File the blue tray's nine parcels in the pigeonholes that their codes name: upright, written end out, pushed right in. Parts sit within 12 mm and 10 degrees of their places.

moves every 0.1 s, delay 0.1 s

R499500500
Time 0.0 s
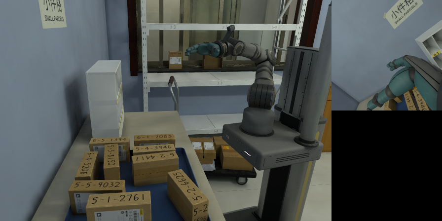C520 R531524461480505402402505520081t513490603i518589604m503590605e623545551

R499497500
R499490500e500491500
R499481500e499482500
R499473500e499474500
R499469500e499471500
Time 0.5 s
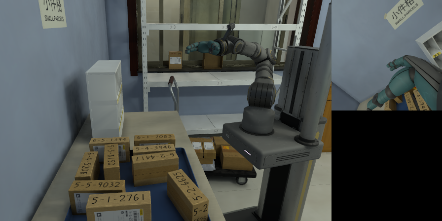C520 R531521461480505402402504520081t513490603i518589604m503590605e622542551

R499469500e499471500
R499473499e500471500
R499482500e502477500
R498491500
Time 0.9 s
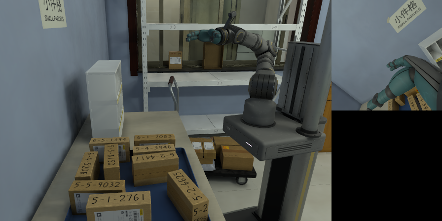C520 R531511461480505402402504520081t513490603i518589604m503590605e622533551

hold
hold
hold
hold
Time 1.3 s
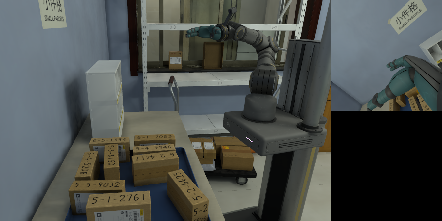C520 R531509461480505402402504520081t513490603i518589604m503590605e623529551

B502502499
B508508497
B516516493
B525524489
B533531485
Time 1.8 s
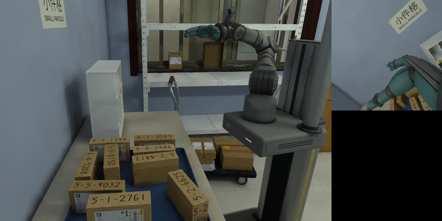C520 R529509458479505402402504521081t513490603i518589604m503590605e621529547

B539538482
B544542480
B548545479
B550547478
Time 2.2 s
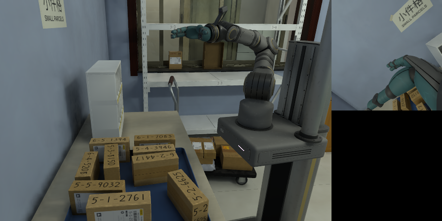C520 R516509444474505404404504526081t513490603i518589604m503590605e612529529

B549547478
B547545478
B544541480
B539537483
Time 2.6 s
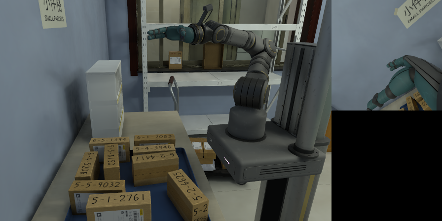C520 R498509426468505405405504532081t513490603i518589604m503590605e600529505

B532531486
B524524489
B516515492
B507507496
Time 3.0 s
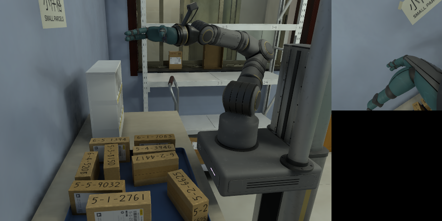C520 R485509414464505407407504536081t513490603i518589604m503590605e590529489

hold
hold
hold
hold
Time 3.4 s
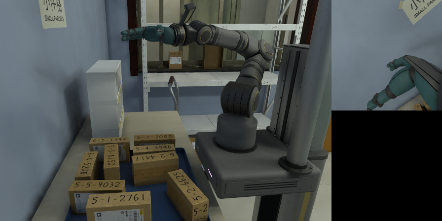C520 R484509413463505407407504537081t513490603i518589604m503590605e589529487

hold
R498498500500500501500
R497495501502501503500
R494489501504502506500
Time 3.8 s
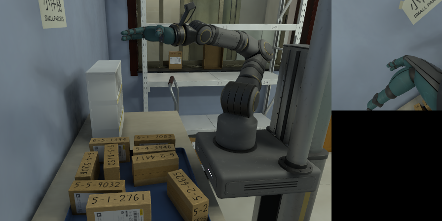C520 R483508413463505407407503537081t513490603i518589604m503590605e589529487

R491481500507503510500
R488473499509503514500
R486467496512503518500
R485463491515503521500
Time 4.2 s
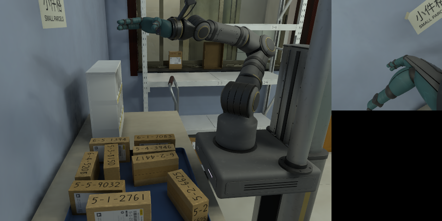C520 R480501413459508409409486540081t513490603i518589604m503590605e589523483

R485460484519502523500
R484461475522500525500e488464469
R484464466525497525500e484463465
R482471457528494525500e481461458
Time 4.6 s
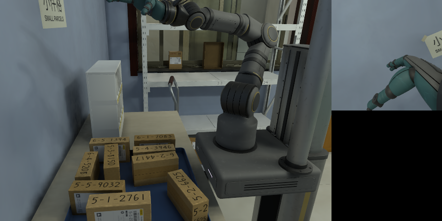C520 R475488406455518413418453533081t513490603i518589604m503590605e585511473

R481481447531491524500e476462452
R480494439534488523500e471464448
R478508433536484521500e464469446
R477524430537481517500e457474445
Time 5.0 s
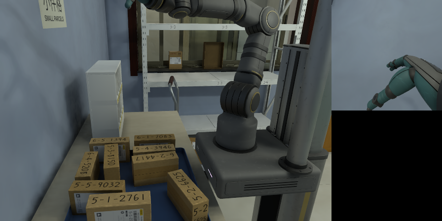C520 R469485387458539418433426499081t513490603i518589604m503590605e576499457

R476541430537478513500e451481446
R476557434537475509500e446488447
R477570442536473505500
R478581452534472500500
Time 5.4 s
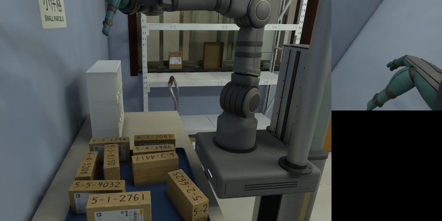C520 R463499367469564429448427456081t513490603i518589604m503590605e563494443

R481588463531472496500
R484593475529472492500e436518463
R487594487527473489500e437524469
R491593498524474486500e438530476
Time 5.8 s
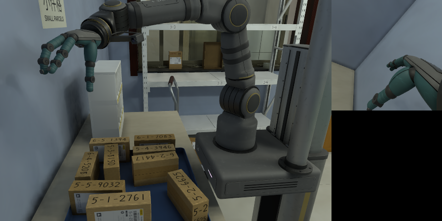C520 R458529355493587451466452419081t513490603i518589604m503590605e543496428

R494589507521475484500e442535480
R498584515519477484500e447538485
R500577520517479484500e453539490
R503569524515482484500e459539494
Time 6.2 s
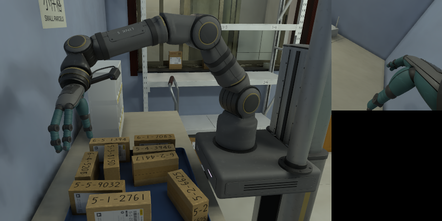C520 R456559358520595476486479403081t513490603i518589604m503590605e523507420

R504561526512484484500e464538497
R505553526510487485500e470536499
R505545525508489487500e475533500
R506537522507491489500e481527502
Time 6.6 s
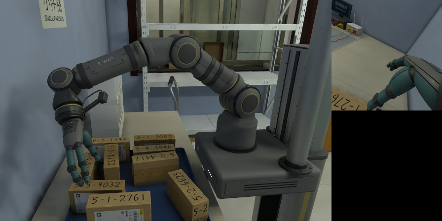C520 R459581367541591497503495400081t513490603i518589604m503590605e508522419

R505529519506492491500
R504520514504494493500
R502513510
R501506505501499497500
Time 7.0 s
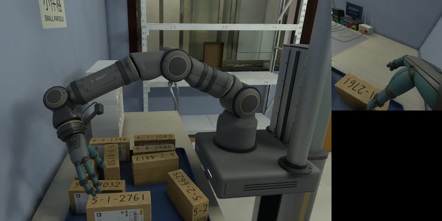C520 R460589372548587505510499401081t513490603i518589604m503590605e504528419

R501502503
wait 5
R500499501
hold
hold
R501505501t500504501i500496501m500496500
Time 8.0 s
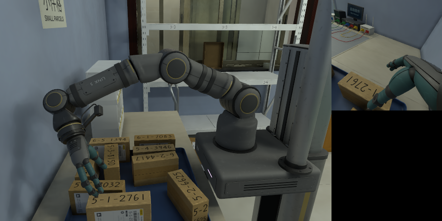C520 R461590373550586505511500401081t513490603i518589604m503590605e503530419

R502510502t500510501i500490501m500490500
R503515502t500511501i500488501m500488500
R503516502t500505500i500495500m500495500
R502516502t500504500i500497500m500496500
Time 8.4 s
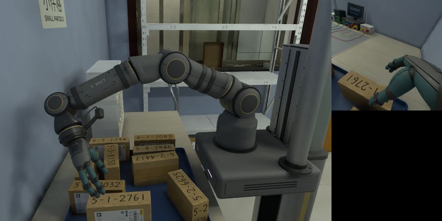C520 R461593374550586505511500401066t513500605i518578606m503579605e503530419

R502517502500500501500t500506500i500497500
R502516502t500502500i500499500
R503516502t500507500i500496500m500497500
R503516502t500499500i500501500m500499500
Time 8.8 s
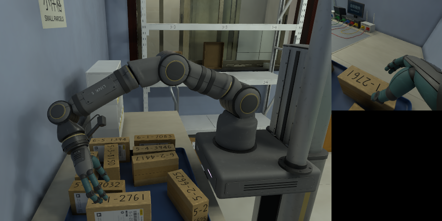C520 R462599374549587505511500401060t513504605i518576606m503577605e503531419

R502517502i500501500
R501521501
R501525501t500500499i500499500m500499500
R501528501t500506500i500498500m500498500
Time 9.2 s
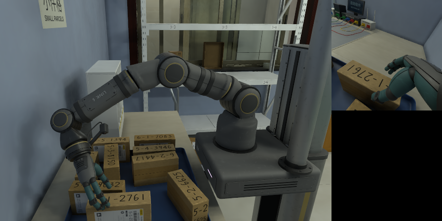C520 R463604375549587505511500401060t513503605i518576606m504576605e502533418

R501528501t500502500i500499500
R500525501t500503500i500499500
R500520501t500510500i500494500m500496500
R500513501t500504500i500496500m500495500
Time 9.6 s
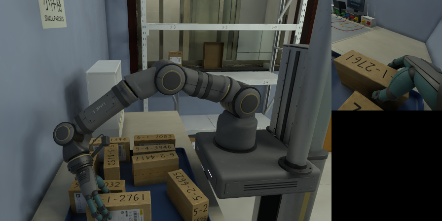C520 R463614375550587505511500401055t513507604i518575606m504574605e500538418

R500507501t500504500i500496500m500495500
Rt499500500i500500499m500499500
Rt500510499i500494500m500498500
Rt501520497i500489499m500495499
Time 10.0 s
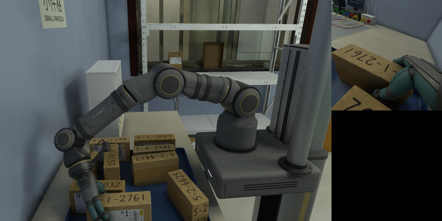C520 R463617375549587505511500401048t513510605i518571605m504570605e500540417

Rt502525494i500485498m500492498
hold
Rt502525494i499483497m500490498
Ri499483498
hold
R500494501
R500482501e501490504
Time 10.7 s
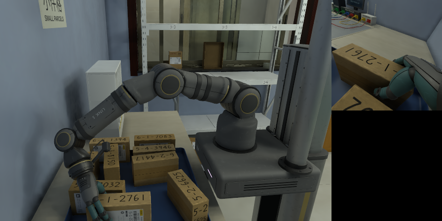C520 R463617375549587505511500401043t513513604i518569605m503569605e500540417

R500465500500501500500e506479505
R500448500500503500500e511468507
R500439501500508500500
R500437503500514501500
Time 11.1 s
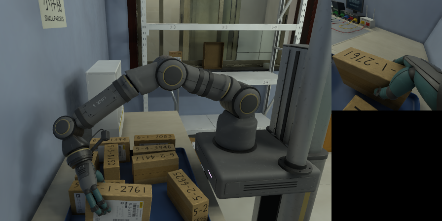C520 R463603375549587504507500400043t513513604i517569605m503569605e503531420

R501444509500519501500
R502454517500523502500
R502466525500524501500
R503475532500524501500
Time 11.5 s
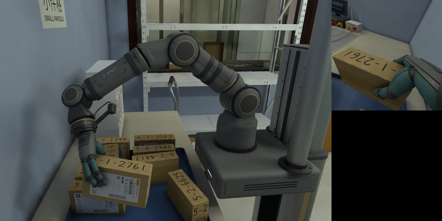C520 R463589377547588494487500401043t513513604i517569605m503569605e510519423

R502482536500524501500
R502486538499524502500
R501489539499524502500
R500491540499524501500
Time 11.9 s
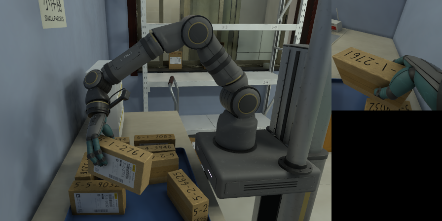C520 R463583389542589481460499409043t513513604i517569605m503569605e520507429

R498493540499524501500
R496495540498524501500
R494496539498524502500
R494496539498524502500
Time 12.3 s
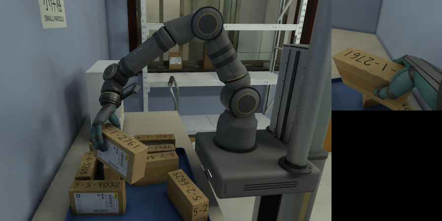C520 R462581403531589467433496426043t513513604i517569605m503569605e529501434

R493496539498524501500
R492497538497524501500
R491498538497524501500
R491499537497524501500
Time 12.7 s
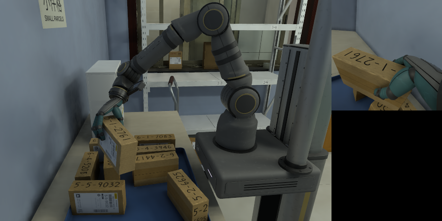C520 R459580414521589459417494444043t513513604i517569605m503569605e533499437

R491499537497524501500
R491499537497524501500
R491499537497524501500
R491500537497524501500
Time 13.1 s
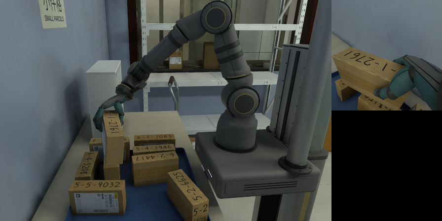C520 R456580426507587452405491470043t513513604i517568605m503569605e537497439

R493501537497524501500
R494502537496524501500
R496502537496524500500
R498503536496524500500
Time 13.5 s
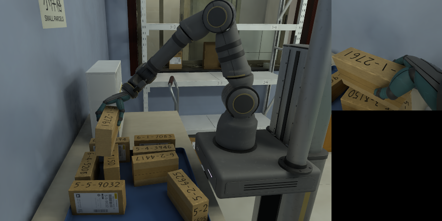C520 R453581439490585448401489501043t513513604i517568605m503569605e539497440

R500503536497524500500
R501504536497524500500
R502505536497524500500
R504506536496524500500
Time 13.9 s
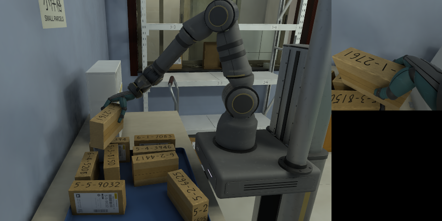C520 R452582450478583449404490526043t513513604i517568605m503569605e541496441

R505506535496524500500
R506506534496524500500
R508507533497524499500
R509507533497524499500
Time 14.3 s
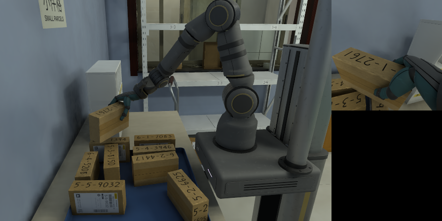C520 R453584462464581454415492552043t512513604i517568605m503569605e542496442

R511508533497524499500
R511508532497524499500
R511508530498523499500
R511507527498521499500
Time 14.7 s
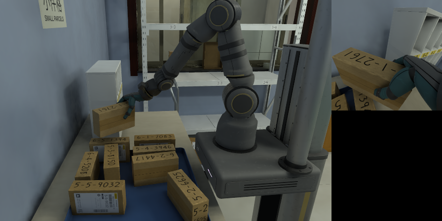C520 R457587473453580463432495573043t512513604i517568605m503569605e542496442

R510507523498519499500
R509506520498517499500
R507504515499513499500
R504502509
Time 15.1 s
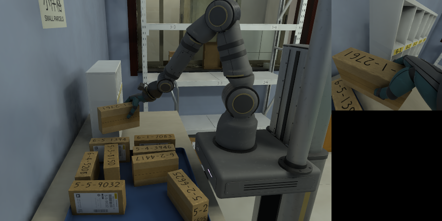C520 R460590481447580472450497587043t512513604i517568605m503569605e542496442

hold
R500499501500501501500
hold
hold
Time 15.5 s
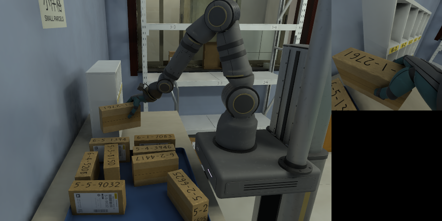C520 R460590483446580475454497589043t512513604i517568605m503569605e541496441

hold
hold
Rm500492499
hold
R499500500
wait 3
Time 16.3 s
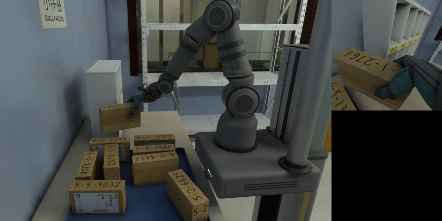C520 R460590483446580475454497589043t512513604i517568605m503569605e541496441

hold
B496500500
B483499500
B467499500
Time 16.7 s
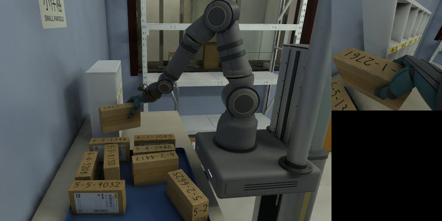C520 R461590483446580475454497589043t512513604i517569605m503569605e541496441

B454498500
B451498500
B456498500
B470499500
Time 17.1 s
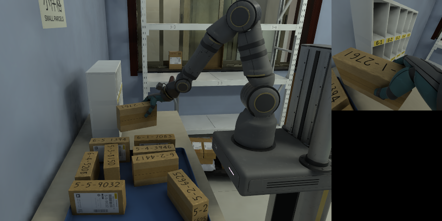C520 R480590486446580475454497589043t512513604i517568605m503569605e558496444

B487500500
hold
hold
hold
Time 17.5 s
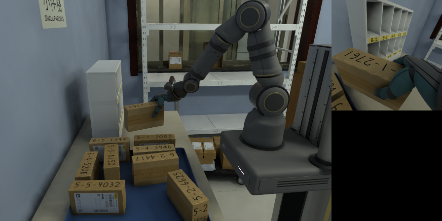C520 R484590486446580475454497589043t512513604i517569605m503569605e565496445

hold
hold
hold
R503501506499505500500
R506504513499510500500
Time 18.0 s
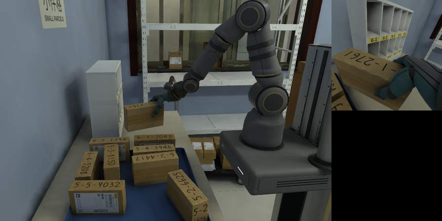C520 R484590486446580475454497589043t512513604i517569605m503569605e565496445

R510506521499516499500
R512508526499519499500
R515511534498521498500
R518513540498520499500
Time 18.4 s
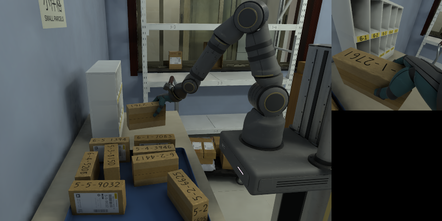C520 R487592492443580482467498595043t512513604i517569605m503569605e563497444

R517513540499516499500
R515510535
R509506522500505500500
hold
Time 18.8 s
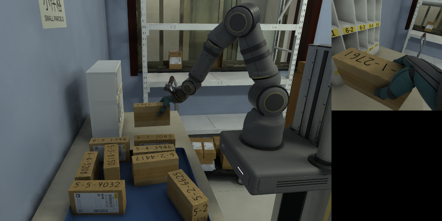C520 R492597505442581492486500599043t512513604i517569605m503569605e557499446

hold
hold
hold
R493499500499500503500
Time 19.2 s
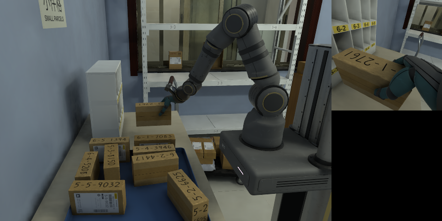C520 R493597508442581493488500599043t512513604i517569605m503569605e556500447

R484499500499500505500
R471498498
R461498497
R455499495
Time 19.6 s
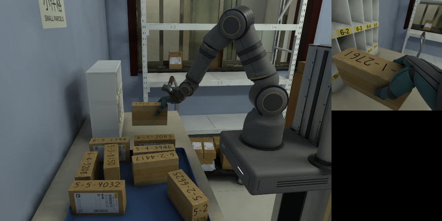C520 R488597508439579492488501599043t512513604i517569605m503569605e554501447

R453499495
R452499495
R452498495
R452499495
